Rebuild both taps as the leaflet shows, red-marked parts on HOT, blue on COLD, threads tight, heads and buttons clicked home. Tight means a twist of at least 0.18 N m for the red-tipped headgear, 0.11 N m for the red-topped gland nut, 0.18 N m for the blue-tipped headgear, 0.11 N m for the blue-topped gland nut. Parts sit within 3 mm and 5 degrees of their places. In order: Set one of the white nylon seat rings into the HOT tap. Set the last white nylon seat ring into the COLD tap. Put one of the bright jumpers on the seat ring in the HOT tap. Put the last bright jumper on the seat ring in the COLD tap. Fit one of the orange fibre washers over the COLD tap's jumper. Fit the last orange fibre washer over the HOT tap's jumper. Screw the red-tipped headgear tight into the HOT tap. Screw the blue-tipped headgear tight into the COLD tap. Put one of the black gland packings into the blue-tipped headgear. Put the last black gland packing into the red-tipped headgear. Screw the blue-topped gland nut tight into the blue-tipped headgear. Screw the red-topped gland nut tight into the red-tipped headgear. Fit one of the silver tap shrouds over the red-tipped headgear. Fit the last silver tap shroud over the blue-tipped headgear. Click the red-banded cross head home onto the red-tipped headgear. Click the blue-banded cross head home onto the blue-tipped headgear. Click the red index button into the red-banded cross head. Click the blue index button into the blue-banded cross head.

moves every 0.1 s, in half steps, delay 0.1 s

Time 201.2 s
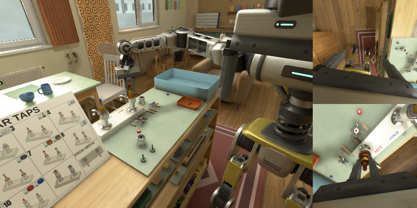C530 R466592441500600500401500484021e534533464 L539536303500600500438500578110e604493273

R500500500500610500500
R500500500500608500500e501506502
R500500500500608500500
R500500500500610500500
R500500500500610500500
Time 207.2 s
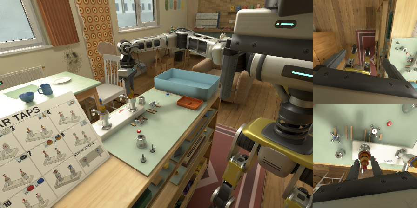C530 R466592441500600500472500404032e534534464 L539536303500600500438500578110e604492273

hold
hold
R500500500500508500500
R500500500500546500500
R500500500500586500500
R500500500500604500500
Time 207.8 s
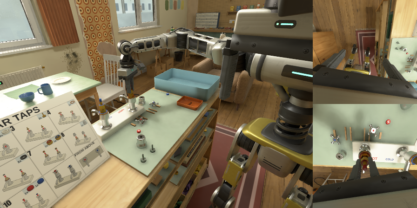C530 R466592441500600500459500409021e534534464 L539536303500600500438500578110e604492273

R500500500500608500500
R500500500500610500500
R500500500500610500500
R500500500500610500500
R500500500500608500500
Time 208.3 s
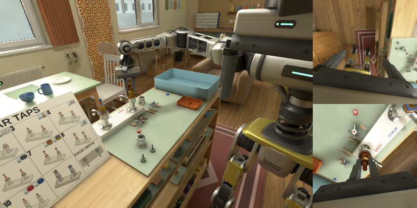C530 R466592441500600500400500494021e534533464 L539536303500600500438500578110e604492273

R500500500500608500500e500502500
R500500500500610500500
R500500500500610500500
R500500500500608500500
R500500500500608500500
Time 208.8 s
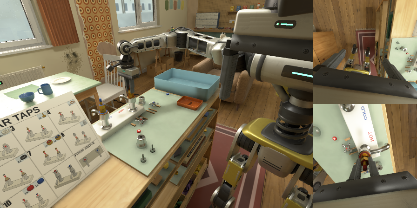C530 R465592441500600500434500575021e534533463 L539536303500600500438500578110e604493273

R500500500500610500500e503502501
R500500500500610500500
R500500500500610500500
R500500500500608500500
R500500500501608502500
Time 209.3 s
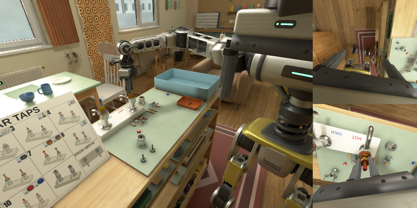C530 R465592441500600500538500593021e534532463 L539536303500600500438500578110e604493273

R500500500501610502500e501504502
R500500500500610500500
R499500498500608500500
R499500498500608500500
R499500498500610500500
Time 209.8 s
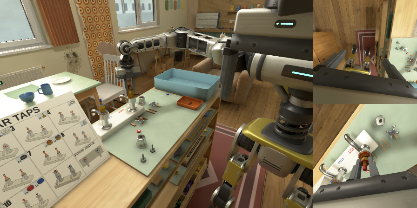C530 R465592441500600500596500528021e534533464 L539536303500600500438500578110e604492273

R500500500500610500500
R500500500500608500500
R499500498500602500500
R499500498500564500500
R499500498500524500500
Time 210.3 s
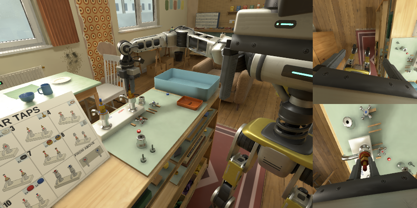C530 R466592441500600500572500430021e534531463 L539536303500600500438500578110e604492273

hold
hold
R499500498500500500511
hold
hold
